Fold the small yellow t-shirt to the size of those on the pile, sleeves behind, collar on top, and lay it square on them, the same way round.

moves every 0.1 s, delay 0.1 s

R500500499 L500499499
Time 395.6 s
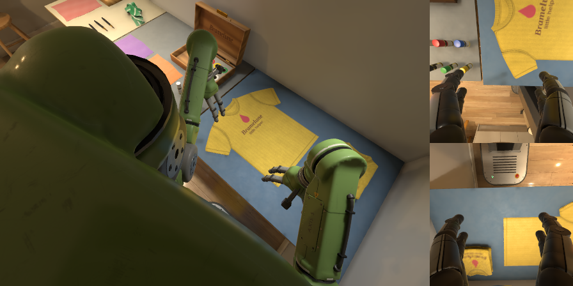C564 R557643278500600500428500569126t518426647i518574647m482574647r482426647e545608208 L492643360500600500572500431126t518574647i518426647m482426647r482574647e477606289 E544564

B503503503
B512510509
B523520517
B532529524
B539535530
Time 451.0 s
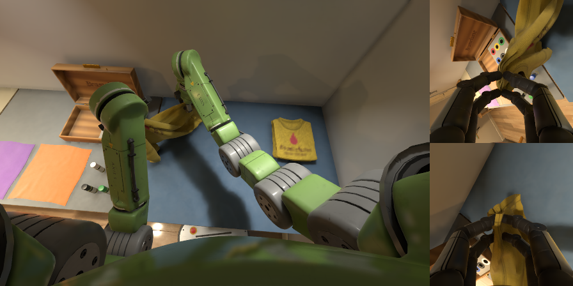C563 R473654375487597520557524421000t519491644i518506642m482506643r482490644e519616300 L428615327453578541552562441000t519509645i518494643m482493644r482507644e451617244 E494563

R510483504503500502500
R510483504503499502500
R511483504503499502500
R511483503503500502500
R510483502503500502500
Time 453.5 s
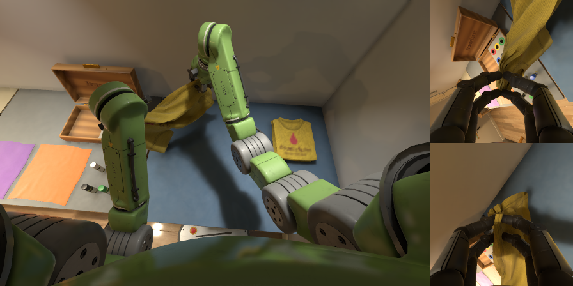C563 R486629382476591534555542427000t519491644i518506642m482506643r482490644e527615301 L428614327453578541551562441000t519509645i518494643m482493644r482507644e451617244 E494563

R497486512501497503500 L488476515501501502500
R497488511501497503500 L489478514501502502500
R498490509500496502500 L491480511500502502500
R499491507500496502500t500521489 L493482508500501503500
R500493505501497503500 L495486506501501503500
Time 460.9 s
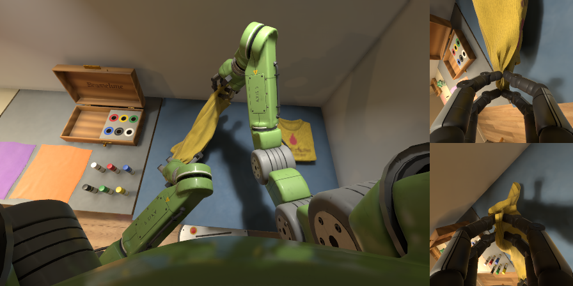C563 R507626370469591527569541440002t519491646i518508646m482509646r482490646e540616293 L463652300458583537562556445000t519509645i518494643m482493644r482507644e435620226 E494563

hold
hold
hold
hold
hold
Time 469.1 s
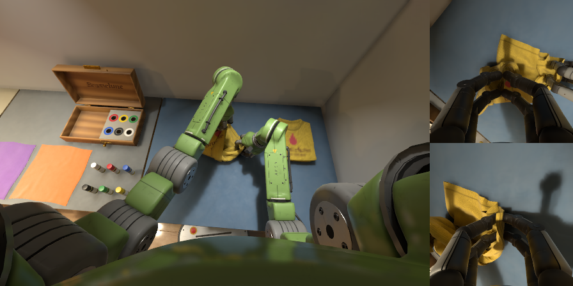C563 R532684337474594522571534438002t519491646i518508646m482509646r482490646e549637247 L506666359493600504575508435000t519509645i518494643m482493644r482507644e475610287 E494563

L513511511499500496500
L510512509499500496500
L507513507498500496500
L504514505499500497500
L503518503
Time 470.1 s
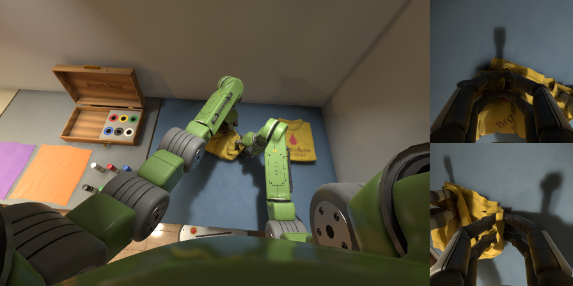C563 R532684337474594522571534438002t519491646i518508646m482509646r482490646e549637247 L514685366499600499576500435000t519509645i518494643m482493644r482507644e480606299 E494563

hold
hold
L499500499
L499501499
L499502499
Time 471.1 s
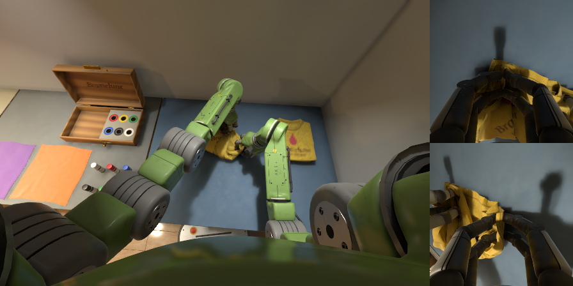C563 R532684337474594522571534438002t519491646i518508646m482509646r482490646e549637247 L514687366500600500576500435000t519509645i518494643m482494644r482507644e480606299 E494563

L499503498
L499504498
hold
L499503498
hold
L499504498
hold
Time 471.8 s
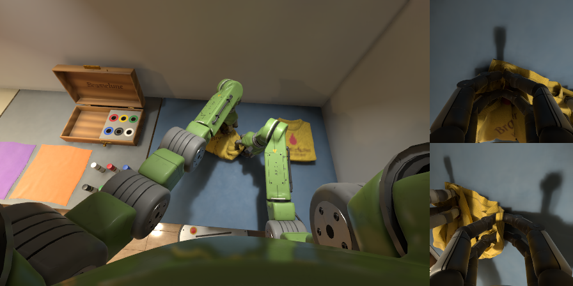C563 R532684337474594522571534438002t519491646i518508646m482509646r482490646e549638247 L514688367500600500576501435000t519509645i518494643m482494644r482508644e480606299 E494563

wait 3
L499504498
R500499498
R502498496500501500500
R503498494500502501500
R503498492500502501500
R504499492500502501500
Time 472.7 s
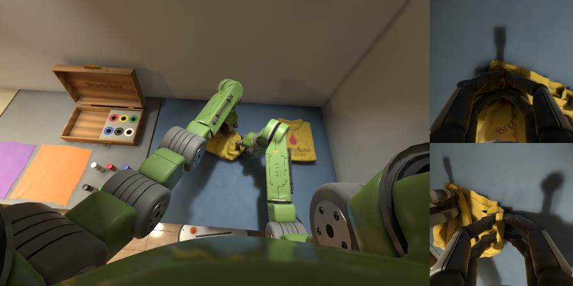C563 R533684336474594523570535437002t519491646i518508646m482509646r482490646e549637246 L514688367500600500576501435000t519509645i518494643m482494644r482508644e480606300 E494563

R504499492499502501500
R504498492499502501500
R504498492500502500500
R504498492500502500500
R504498492499502501500
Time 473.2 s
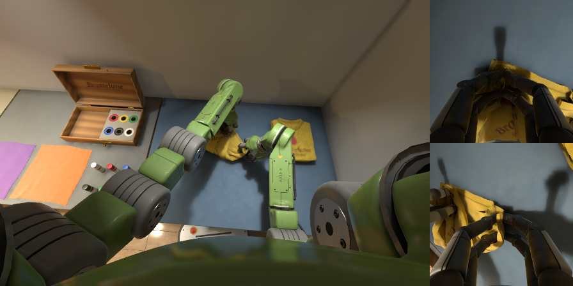C563 R535683332473594523567535434002t519491646i518508646m482508646r482489646e548637242 L514688367500600500576501435000t519509645i518494643m482494644r482508644e480606300 E494563

R504498493499502501500m500499500
R504499493500502501500r500501500
R504499492500502501500
R503498492500502500500
R503498493500503500500
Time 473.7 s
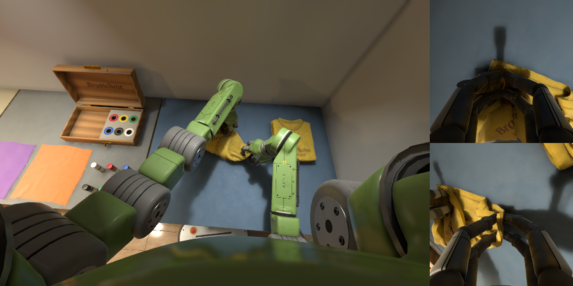C563 R538682328472593524563536431002t519491646i518508646m482508646r482490646e547636238 L514688367500600500576501435000t519509645i518494643m482494644r482508644e480606300 E494563

R504499493499503501500
R504499493499502501500
R504498493500502501500
R504498492500502501500
R504498492500502501500 L498504498
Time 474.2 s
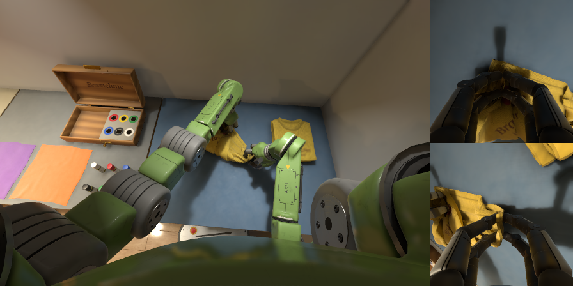C563 R540682324472593524559537428002t519491646i518508646m482508646r482490646e546636234 L514688367500600500576501435000t519509645i518494643m482494644r482508644e480606300 E494563

R503498493
R501499496499501500500
hold
hold
hold
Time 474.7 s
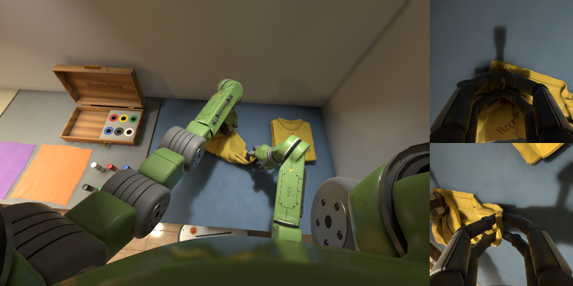C563 R542681322472593524557537427002t519491646i518508646m482508646r482490646e545635232 L514688367500600500576501435000t519509645i518494643m482494644r482508644e480606300 E494563

L499504498
hold
R500500499
hold
R501498498500500499500
R504496497499501497500
R505496496498501497500
R505496496498501497500
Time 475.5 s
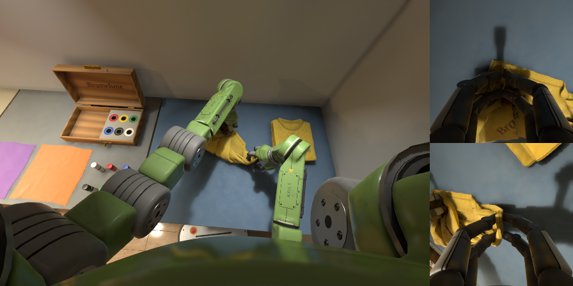C563 R543680321474594524558534426002t519491646i518508646m482508646r482490646e545635232 L514688367500600500576501435000t519509645i518494643m482494644r482508644e480606300 E494563

R506496495498501496500
R506495495498500496500
R505495495498500496500
R505496495498501497500
R506496496498501497500r500502499
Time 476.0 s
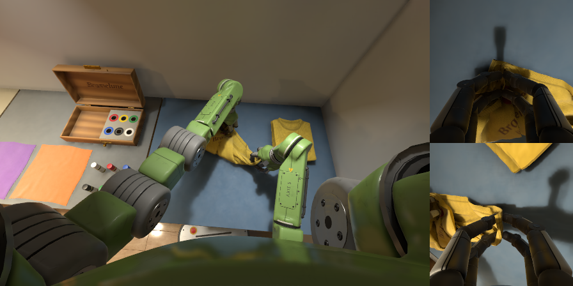C563 R546678319481596521559528424002t519491646i518508646m482508646r482490646e545634232 L514688367500600500576500435000t519509645i518494643m482494644r482508644e480606300 E494563

R506495496498501496500
R505496495498501496500m500499500
R505496495498501496500
R503496497
R501498499499500499500
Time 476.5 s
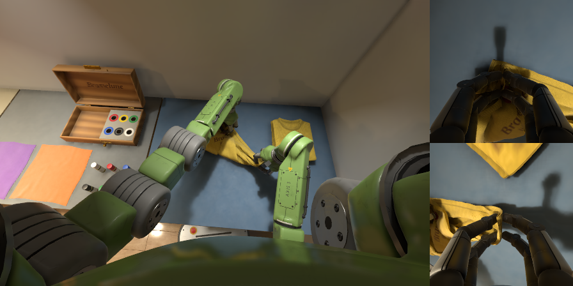C563 R550676316488598518559522422002t519491646i518508646m482507646r482489646e546633232 L514688367500600500576500435000t519509645i518494643m482494644r482508644e480606300 E494563

R500500499
hold
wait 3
R498497502
R497495505t500505498i500494497m500494497r500508497
R497495506t500510495i500486493m500487493r500516493
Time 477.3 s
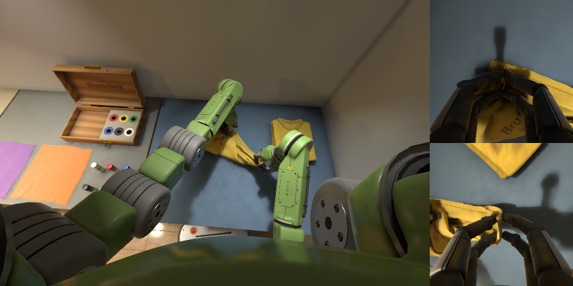C563 R550675317488598517559521422002t519491646i518508646m482507646r482489646e546633232 L514688367500600500576500435000t519509645i518494643m482494644r482508644e480606300 E494563

R497495506t500515493i500480489m500480489r500522489
R496495506
R496495505
Ri500480489
R499499501
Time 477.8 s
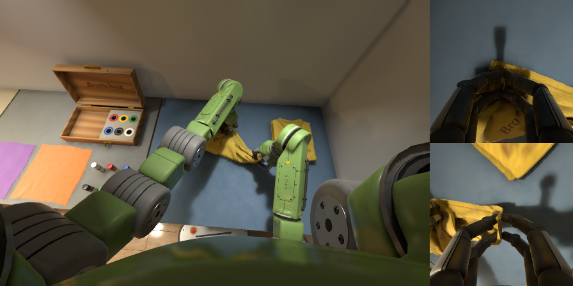C563 R548673320488598517559521422000t519492646i518508645m482506645r482491646e547633236 L514688367500600500576500435000t519509645i518494643m482494644r482508644e480606300 E494563

hold
hold
hold
R499498499 L498503498
R499493503501501500500 L494496495
R499487507502501500500 L489488493499501499500
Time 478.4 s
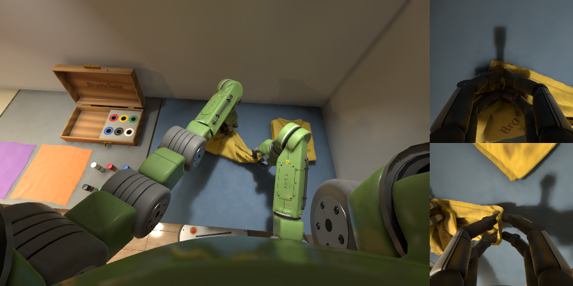C563 R548673320488598517559521422000t519492646i518508645m482506645r482491646e547633237 L514688367500600500576500435000t519509645i518494643m482494644r482508644e480606300 E494563

R499484508502501499500e502502510 L487483492
R498483507502501499500 L487480492
R498483508502501500500 L487480492
R498485509502501500500 L487481492
R498485510502501500500 L487482493
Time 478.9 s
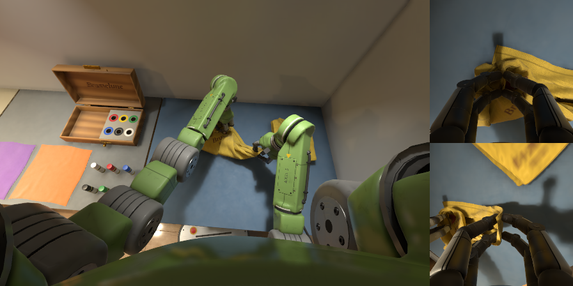C563 R548665325489597521557523421000t519492646i518508645m482506645r482491646e548633241 L508679363501600500575499434000t519509645i518494643m482494644r482508644e475610293 E494563

R498484510502502500500 L487482493
R497484511502502501500 L486482494501502501500
R497484511502502501500 L485484493502503502500
R497485511502502501500 L485484493502504502500
R497484513503502502500 L485484493502505502500
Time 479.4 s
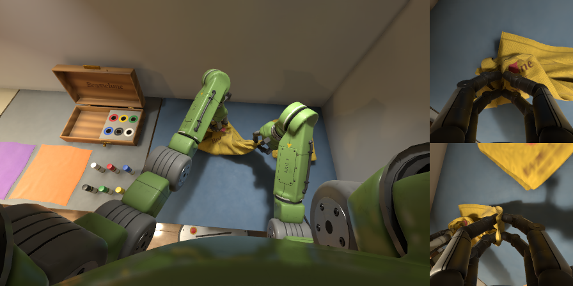C563 R547656331489596524554527420000t519492646i518508645m482506645r482491646e548632248 L501670359499600502574502432000t519509645i518494643m482494644r482508644e471611287 E494563

R497484514503502502500 L485485493502505502500
R496484514502502501500 L485486493503505503500
R495485515502503501500 L484486493503505503500
R495484516503503502500 L483485493503505503500
R495484516503502502500 L483485494503505503500
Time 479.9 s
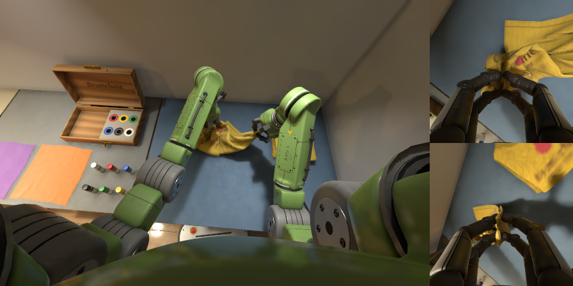C563 R545648340487595529550532419000t519492646i518508645m482506645r482491646e549630257 L492662356496600508567509426000t519509645i518494643m482494644r482508644e467612281 E494563

R494484516503502502500 L483486494503505502500
R494485517502503502500 L483487493503505502500
R494485517502503501500 L483487493503505503500
R494484517503502501500 L482487494502504503500
R493484516503502502500 L482487494502504503500e494503492
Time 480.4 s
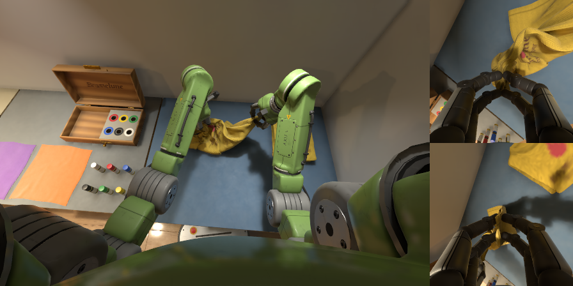C563 R542640350486593534545536418000t518492646i518507645m482506645r482491646e549627267 L483654353493599515558516420000t519509645i518494643m482494644r482508644e463614274 E494563

R493484516503502502500 L482487493503505503500e494504491
R493484517503503502500 L482487493503505502500e494503490
R492484516503503501500e499497511 L482486494503505502500e494503492
R492485516503502501500 L483487494503505503500
R492484515502502502500 L483487494503505503500
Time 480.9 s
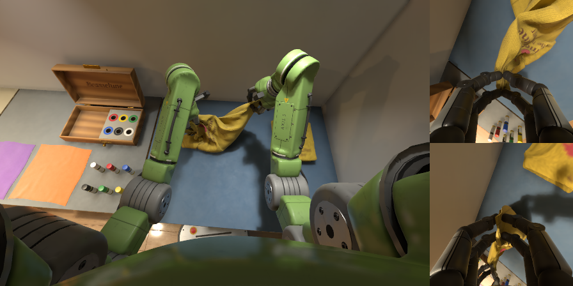C563 R538631360484591539540542418000t518492646i518507645m482506644r482491646e548624276 L473646351490597521550523417000t519509645i518494643m482494644r482508644e459615269 E494563

R492484515502502502500 L482488494503505503500
R491485514503503502500 L483488494503505503500t500478488m500526483
R491486512 L484488494503504502500
R495491507502501501500 L490492496
Lm500527482
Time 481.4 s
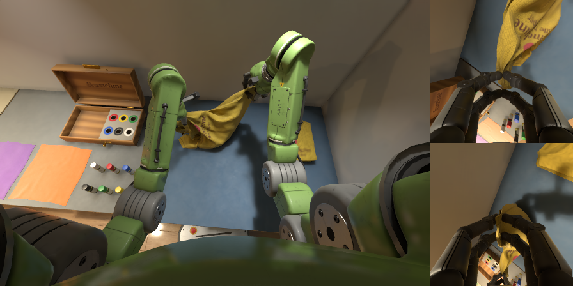C563 R533623368483589542535546418000t518492646i518507645m482506644r482491646e547620285 L464640348488595529541531414000t519509645i518494643m482496643r482505643e456616264 E494563

L500500499500500501500
hold
hold
L500499499t500477487r500471481
hold
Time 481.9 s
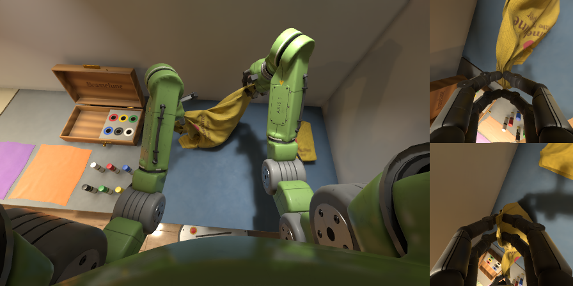C563 R533622369483588544535547419000t518492646i518507645m482506644r482491646e547620286 L463639348487595529540532414000t519509645i518494643m482496643r482505643e456616263 E494563

R499499498 Li500530481
Lm500528482
hold
R500499498
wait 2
R496493504501501500500 L493494497501502501500
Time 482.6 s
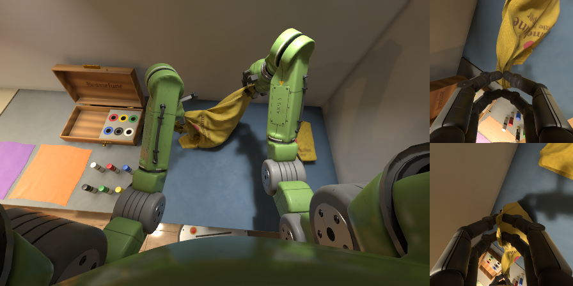C563 R533622369483588544535547419000t518492646i518507645m482506644r482491646e547620285 L463639348487595529540531414000t519509645i518494643m482496643r482505644e456616263 E494563

R492487510502502501500 L486489495503504502500
R490484511502502502500 L483487494503505502500
R490485509502502502500 L483487494503504502500
R490485508503500501500 L484487495503501502500
R489485508503498501500 L485487495503498502500
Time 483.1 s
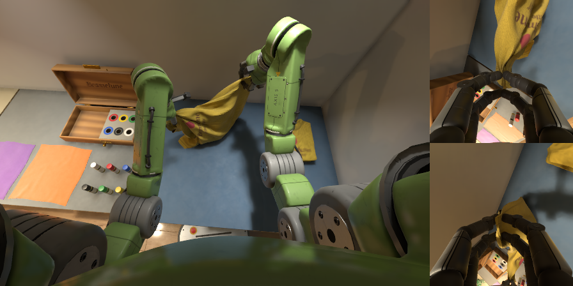C563 R529617374482587546531550419000t518492646i518507645m482506644r482491646e545617290 L457634346487593534534536413000t519509645i518494643m482496643r482505644e454617260 E494563

R489485508502497502500 L485487494503496502500
R489485508502496502500 L485487494503496503500
R488485508502496501500 L485487495504496503500
R487485508503496501500 L486488495503496502500
R486485507503496501500 L486488495503497502500
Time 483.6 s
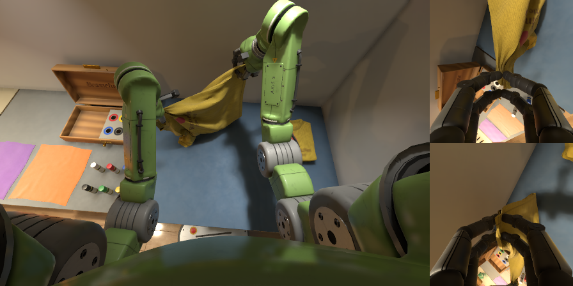C563 R523609379478585548535553423000t518492646i518507645m482505644r482491646e543612297 L448627344481590539537543418000t519509645i518494643m482496643r482505644e453616258 E494563

R486485507502497501500e497496505 L485487495503497502500e498503501
R486485507502497502500 L485487495503496502500
R485486507502496502500 L486488496503496502500
R485486507502496501500 L486488496503496502500
R485486506503497501500i500480490 L486487495504496502500
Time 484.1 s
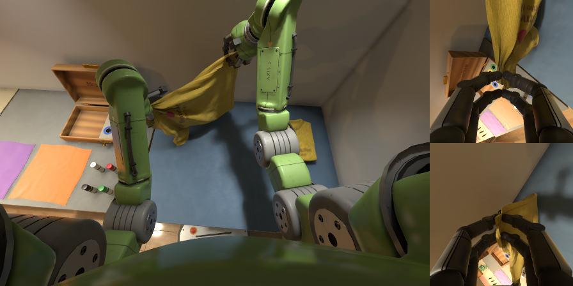C563 R515601384472582550539557428000t518492646i518507645m482505644r482491646e540607302 L440620342476587543541549423000t519509645i518494643m482496643r482505644e452616257 E494563

R484485506503497501500 L486488495504496503500
R483485506502496502500 L486488495503497503500
R483486506502496502500 L486488495503497502500
R483486505503497501500 L486488496503496502500
R482486505503497501500m500482491 L487488496503496502500
